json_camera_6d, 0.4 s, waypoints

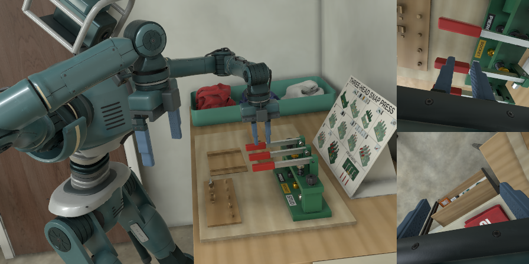R -69 26 800, 12 91 39, 38 -40 83, 110. L 196 24 1263, 13 92 37, 99 -13 -2, 26. Base. Camera 735, -12 -91 -39
{"right": {"position": [-0.069, 0.026, 0.800], "rotation": [-0.917, -0.048, 0.397, 0.381, -0.405, 0.831], "gripper": 0.110}, "left": {"position": [0.196, 0.024, 1.263], "rotation": [-0.027, -0.372, 0.928, 0.991, -0.132, -0.024], "gripper": 0.026}, "base": [0.000, 0.000, 0.000]}

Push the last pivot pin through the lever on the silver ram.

{"right": {"position": [-0.069, 0.026, 0.800], "rotation": [-0.916, -0.047, 0.397, 0.381, -0.404, 0.832], "gripper": 0.110}, "left": {"position": [0.090, 0.059, 1.313], "rotation": [-0.024, -0.381, 0.924, 0.992, -0.120, -0.024], "gripper": 0.026}, "base": [0.000, 0.000, 0.000]}
